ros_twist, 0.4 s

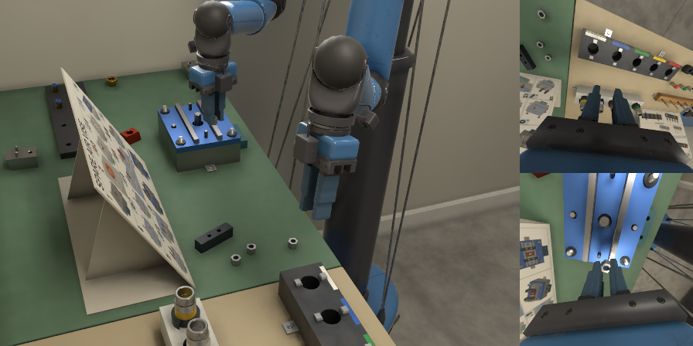R 305 -18 983, 0 1 -100, -97 -24 0, 16. L 366 483 1103, 20 18 -96, -2 98 18, 24. Base. Camera 829 1117 1711, -41 -71 -58, -88 47 4

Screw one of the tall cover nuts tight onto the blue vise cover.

right_twist: {linear: {x: -0.089, y: -0.199, z: 0.012}, angular: {x: -0.01, y: 0.00, z: 0.83}}
right_gripper: {position: 0.008}
left_twist: {linear: {x: 0.000, y: 0.000, z: 0.000}, angular: {x: 0.00, y: 0.00, z: 0.00}}
left_gripper: {position: 0.024}
cmd_vel: {linear: {x: 0.000, y: 0.000}, angular: {z: 0.000}}
